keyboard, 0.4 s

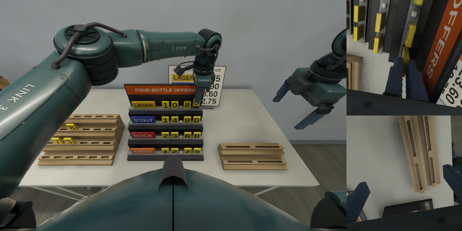R 372 286 278, 1 100 1, 0 1 -100, 110. L 100 333 396, 0 100 0, 0 0 100, 7. Base. Head 0 48. Camera 531, 0 74 67, 100 0 0

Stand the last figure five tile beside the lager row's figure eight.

L> f4 x7
